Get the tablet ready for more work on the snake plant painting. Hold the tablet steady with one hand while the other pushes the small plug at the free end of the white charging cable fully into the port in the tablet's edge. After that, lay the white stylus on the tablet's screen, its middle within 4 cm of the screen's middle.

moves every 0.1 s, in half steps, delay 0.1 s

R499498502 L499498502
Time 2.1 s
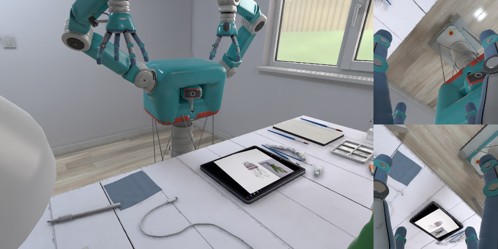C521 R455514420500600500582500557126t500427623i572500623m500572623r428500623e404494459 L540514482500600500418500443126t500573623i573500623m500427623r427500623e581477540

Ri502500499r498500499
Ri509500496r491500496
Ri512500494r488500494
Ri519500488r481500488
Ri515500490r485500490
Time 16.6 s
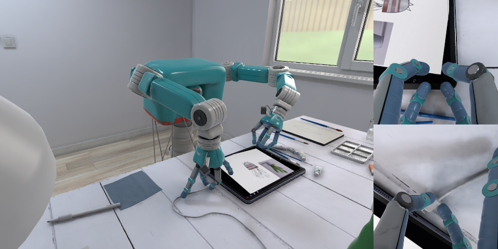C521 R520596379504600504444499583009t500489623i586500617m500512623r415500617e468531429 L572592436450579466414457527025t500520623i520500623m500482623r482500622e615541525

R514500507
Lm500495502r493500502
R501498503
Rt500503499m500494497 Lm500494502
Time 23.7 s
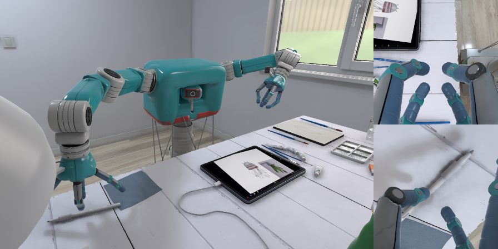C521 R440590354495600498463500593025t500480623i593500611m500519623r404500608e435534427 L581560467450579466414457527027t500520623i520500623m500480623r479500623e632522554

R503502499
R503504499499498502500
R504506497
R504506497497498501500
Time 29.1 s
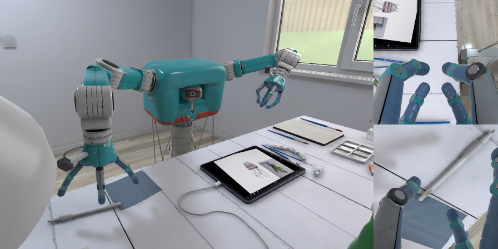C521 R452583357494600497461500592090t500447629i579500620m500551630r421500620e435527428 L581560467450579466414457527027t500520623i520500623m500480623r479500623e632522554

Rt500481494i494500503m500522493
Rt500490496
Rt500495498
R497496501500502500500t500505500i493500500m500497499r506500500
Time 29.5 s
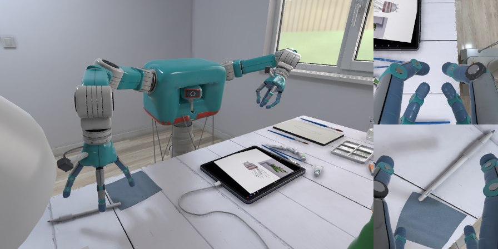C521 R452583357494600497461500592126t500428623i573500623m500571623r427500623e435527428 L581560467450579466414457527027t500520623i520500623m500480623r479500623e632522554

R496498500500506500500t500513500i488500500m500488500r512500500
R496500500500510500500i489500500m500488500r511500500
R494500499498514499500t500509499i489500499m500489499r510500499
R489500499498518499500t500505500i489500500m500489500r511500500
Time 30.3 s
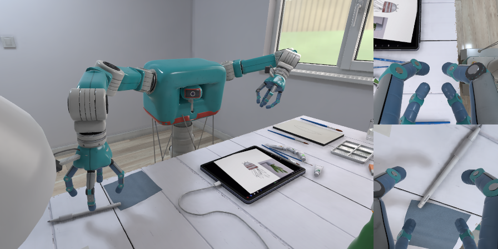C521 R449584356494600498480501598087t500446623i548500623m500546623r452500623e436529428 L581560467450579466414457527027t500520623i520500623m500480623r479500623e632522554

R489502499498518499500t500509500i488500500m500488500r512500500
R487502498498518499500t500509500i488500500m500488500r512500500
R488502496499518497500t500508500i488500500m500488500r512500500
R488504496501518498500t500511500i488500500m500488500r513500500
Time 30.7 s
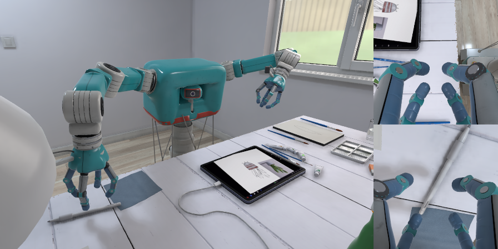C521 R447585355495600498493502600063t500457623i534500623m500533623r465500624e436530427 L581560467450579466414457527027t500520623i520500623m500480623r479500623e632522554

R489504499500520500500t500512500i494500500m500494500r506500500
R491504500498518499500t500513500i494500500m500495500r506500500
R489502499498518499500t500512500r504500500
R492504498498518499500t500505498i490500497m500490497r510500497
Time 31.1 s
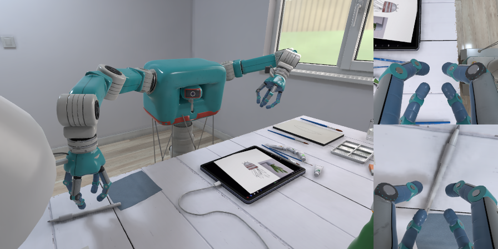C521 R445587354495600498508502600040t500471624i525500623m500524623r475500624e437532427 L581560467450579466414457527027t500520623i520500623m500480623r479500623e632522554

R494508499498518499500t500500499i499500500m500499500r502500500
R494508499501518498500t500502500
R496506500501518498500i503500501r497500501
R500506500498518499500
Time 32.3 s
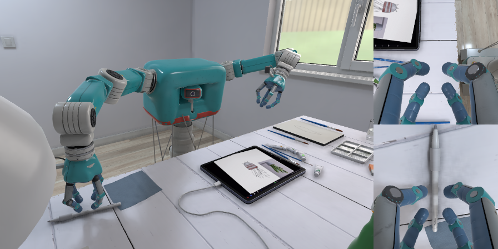C521 R443591354496600499537503593032t500477623i523500623m500522623r477500623e437535426 L581560467450579466414457527027t500520623i520500623m500480623r479500623e632522554

R502504501
R500508500
R500506500498500499500
R499508502
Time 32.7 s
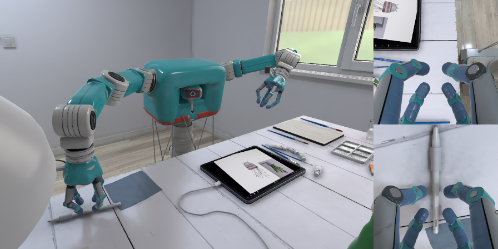C521 R444593353497600499538502592032t500477623i523500623m500522623r477500623e438536426 L581560466450579466414457527027t500520623i520500623m500480623r479500623e632522554

R497506501
R499508502
R501508503
R497506501
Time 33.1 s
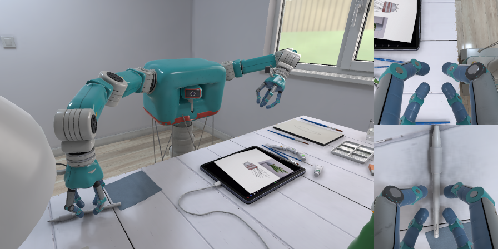C521 R444595353497600499538502592032t500477623i523500623m500522623r477500623e437537426 L581560466450579466414457527027t500520623i520500623m500480623r479500623e632522554

R499504502
R502504501
R499504502
R499504502
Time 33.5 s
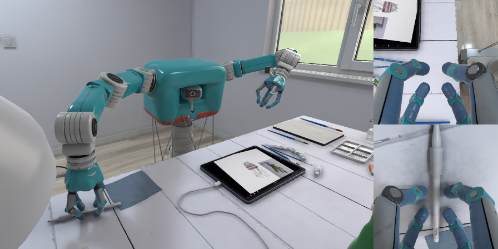C521 R444597353497600498538502592032t500477623i523500623m500522623r477500623e437538426 L581560467450579466414457527027t500520623i520500623m500480623r479500623e632522554

R499496502
hold
R497498501
hold
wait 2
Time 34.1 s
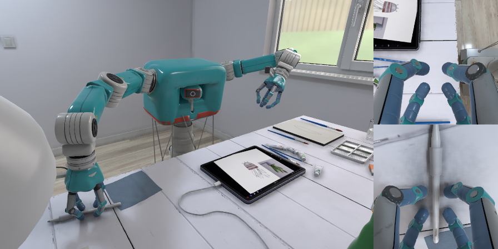C521 R444597353497600499538502592031t500477623i522500623m500522623r477500623e437538426 L581560467450579466414457527027t500520623i520500623m500480623r479500623e632522554

Rt500501500i499500500m500499500r501500500
Rt500505500i495500500m500495500r505500500
hold
Rt500505500i495500500m500495500r505500500
Rt500505500i495500500m500495500r505500500
Rt500505500i495500500m500495500r505500500
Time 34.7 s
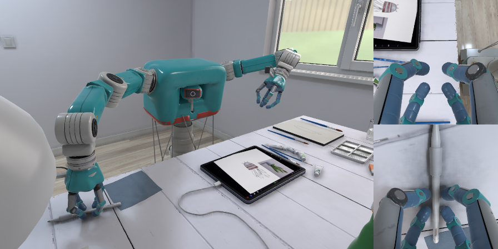C521 R444597353497600499538502592020t500483623i517500623m500517623r483500623e437538426 L581560467450579466414457527027t500520623i520500623m500480623r479500623e632522554

Rt500505500i494500500m500495500r506500500
Rt500505500i494500500m500494500r506500500
Rt500501499i498500499m500498499r502500499
R497502501t500504497i494500496m500494496r506500496
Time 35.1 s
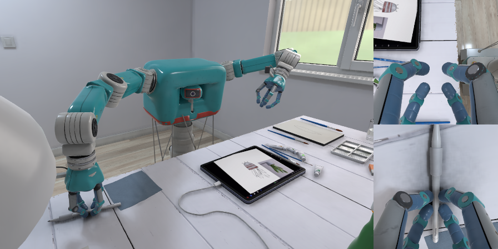C521 R444597353497600498538502592013t500487624i514500624m500514624r487500624e437538426 L581560467450579466414457527027t500520623i520500623m500480623r479500623e632522554

R497504501t500507495i489500493m500489493r511500493
Rt500507497m500490495r510500495
R500502500i491500496
R500504500
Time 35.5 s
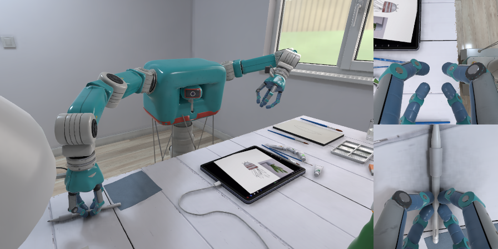C521 R444597353497600498538502592011t500488622i512500622m500512622r488500622e437538426 L581560467450579466414457527027t500520623i520500623m500480623r479500623e632522554

Ri491500496
hold
R499506502
hold
hold
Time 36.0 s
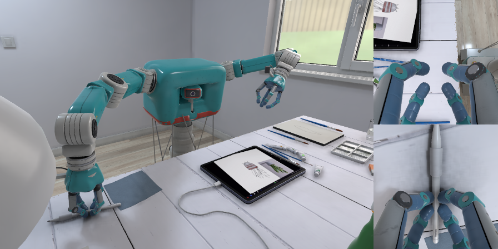C521 R444597353497600498538503592011t500488623i512500623m500512622r488500622e438538426 L581560467450579466414457527027t500520623i520500623m500480623r479500623e632522554

R500494500
R499490502
R499484502
R499476502
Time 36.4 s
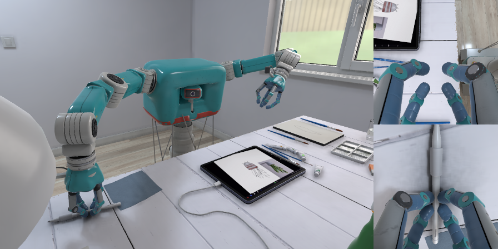C521 R444596353497600499538502592011t500488623i512500623m500512623r488500623e437537426 L581560466450579466414457527027t500520623i520500623m500480623r479500623e632522554

R500470500i492500496
R502464501
R514456507
R529450515
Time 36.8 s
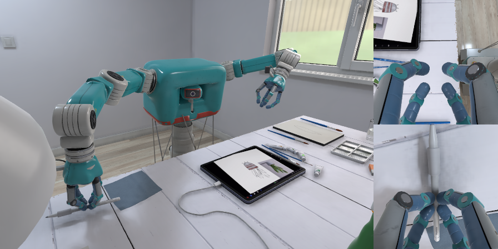C521 R444590353497600498538502592008t500489622i511500622m500511622r489500622e437533427 L581560466450579466414457527027t500520623i520500623m500480623r479500623e632522554

R553460525
R575476534
R584488538
R586492539
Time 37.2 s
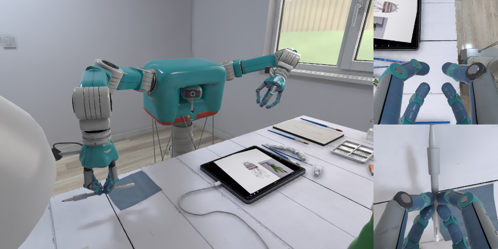C521 R455583358497600498538503592008t500489622i511500622m500511622r489500622e434527428 L581560467450579466414457527027t500520623i520500623m500480623r479500623e632522554

R586494539
R588496538
R588496538501500498500
R587496540
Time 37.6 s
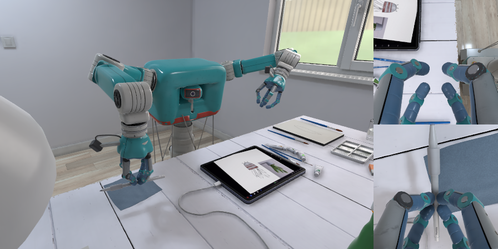C521 R476583368497600499538503592008t500489622i511500622m500511622r489500622e439523429 L581560467450579466414457527027t500520623i520500623m500480623r479500623e632522554

R585496541e538486501
R586494539
R586494539
R586496539
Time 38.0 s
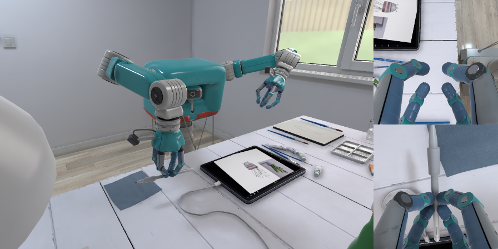C521 R493582375497600499539502592008t500489622i511500622m500511622r489500622e445520429 L581560467450579466414457527027t500520623i520500623m500480623r479500623e632522554

R586496539
R587496540
R587496540
R585496541
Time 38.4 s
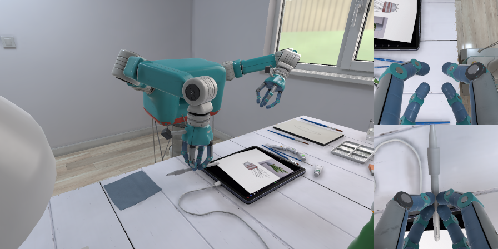C521 R514582385497600499539502592008t500489622i511500622m500511622r489500622e461521430 L581560467450579466414457527027t500520623i520500623m500480623r479500623e632522554

R585496541499500497500
R585496541
R586494539
R586496539
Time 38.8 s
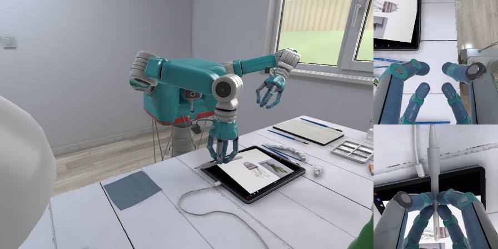C521 R533582393498600499539502592008t500489622i511500622m500511622r489500622e475522433 L581560467450579466414457527027t500520623i520500623m500480623r479500623e632522554

R585498541
R581502539
R570510534500500500500
R555522528
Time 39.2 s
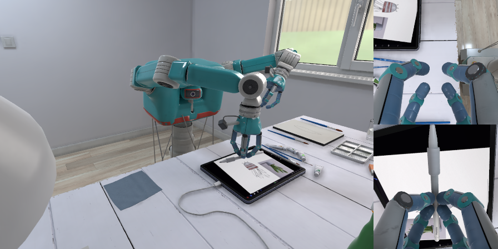C521 R552583401498600498538502592008t500489622i511500622m500511622r489500622e493528441 L581560467450579466414457527027t500520623i520500623m500480623r479500623e632522554

R532532516
R511536505
R500528500
R499518502
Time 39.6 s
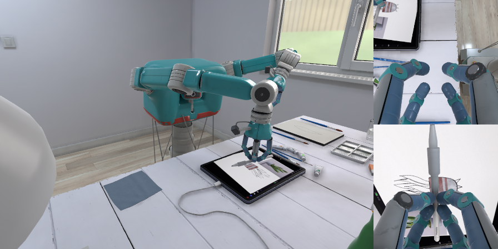C521 R558590404498600499538502592008t500489622i511500622m500511622r489500622e498533444 L581560466450579466414457527027t500520623i520500623m500480623r479500623e632522554

hold
R499500502
hold
hold
hold
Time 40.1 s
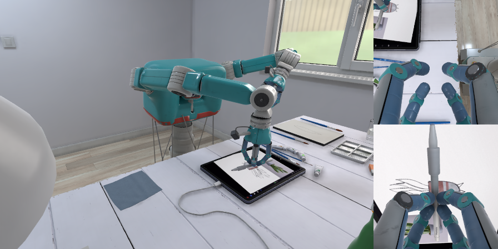C521 R558592404498600498538502592008t500489622i511500622m500511622r489500622e498534444 L581560467450579466414457527027t500520623i520500623m500480623r479500623e632522554

R498500499
R498502499
R499502502499500502500
R499502502
hold
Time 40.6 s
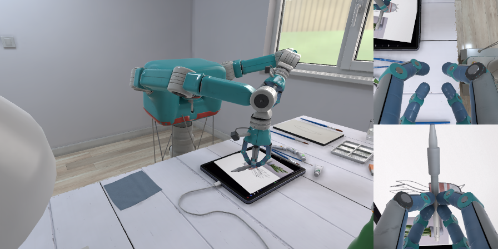C521 R558593404497600498538503592008t500489622i511500622m500511622r489500622e499535444 L581560466450579466414457527027t500520623i520500623m500480623r479500623e632522554

R497500501
R499496502
hold
hold
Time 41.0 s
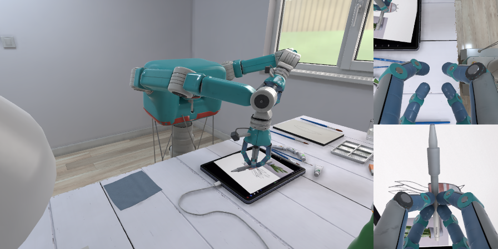C521 R558593404497600498538503592009t500489622i511500622m500511622r489500622e499535444 L581560467450579466414457527027t500520623i520500623m500480623r479500623e632522554

hold
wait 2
R497498501t500503498i493500496m500493496r507500496
Rt500498499i500500498m500499498r501500498
Rt500491500i508500500m500507500r493500500
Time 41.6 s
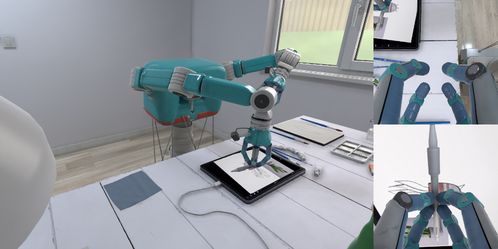C521 R558593404497600498538503592009t500489622i511500622m500511622r488500622e498535444 L581560467450579466414457527027t500520623i520500623m500480623r479500623e632522554

Rt500489501i511500501m500510501r490500501
Ri511500502m500511502r490500502
Ri506500501m500506501r494500501
hold
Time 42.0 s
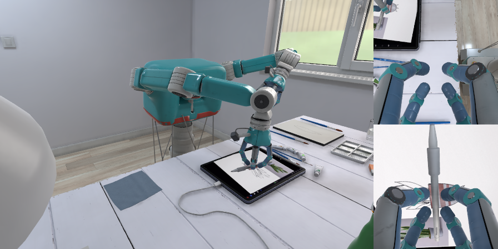C521 R558593404497600498538503592027t500479623i519500623m500519623r481500623e498535444 L581560467450579466414457527027t500520623i520500623m500480623r479500623e632522554

hold
R499492502
R499482502
R497468501
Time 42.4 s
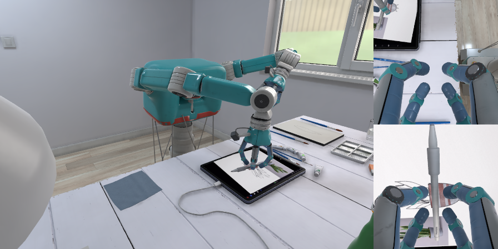C521 R558592404497600498538503592030t500478623i522500623m500522623r478500623e498535444 L581560466450579466414457527027t500520623i520500623m500480623r479500623e632522554

R496454503
R491442509
R481430520
R467426530
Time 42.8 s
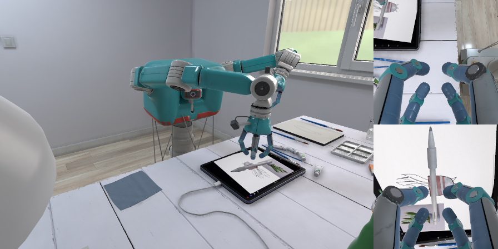C521 R556582405497600498538503592030t500478623i522500623m500522623r478500623e497529444 L581560466450579466414457527027t500520623i520500623m500480623r479500623e632522554

R457430541501500498500
R451436547
R448444550
R450450546
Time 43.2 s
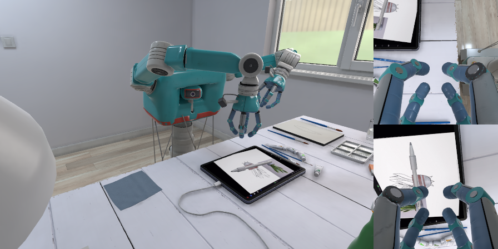C521 R545567415498600498539503592030t500478623i522500623m500522623r478500623e477511438 L581560467450579466414457527027t500520623i520500623m500480623r479500623e632522554

R455456540
R462462535
R469468529
R480478521
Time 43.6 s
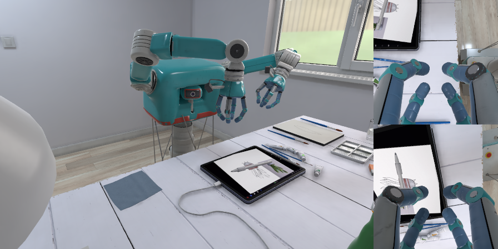C521 R537559423497600498539503592030t500478623i522500623m500522623r478500623e467504437 L581560467450579466414457527027t500520623i520500623m500480623r479500623e632522554

R490488511
hold
hold
hold
